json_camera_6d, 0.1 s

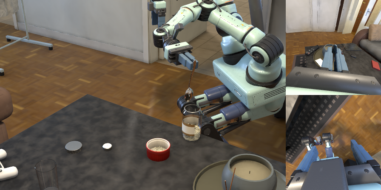R 71 -325 1906, 3 88 47, -26 -45 85, 94. L 177 -109 1456, 46 53 -71, -88 24 -40, 11. Camera 931, -2 -88 -47
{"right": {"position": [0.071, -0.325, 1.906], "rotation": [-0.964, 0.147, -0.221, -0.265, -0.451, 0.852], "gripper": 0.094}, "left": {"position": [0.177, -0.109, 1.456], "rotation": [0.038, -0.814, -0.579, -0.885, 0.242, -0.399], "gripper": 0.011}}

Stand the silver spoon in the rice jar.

{"right": {"position": [0.071, -0.325, 1.906], "rotation": [-0.964, 0.147, -0.221, -0.264, -0.452, 0.852], "gripper": 0.094}, "left": {"position": [0.195, -0.077, 1.486], "rotation": [0.051, -0.794, -0.605, -0.884, 0.245, -0.397], "gripper": 0.000}}
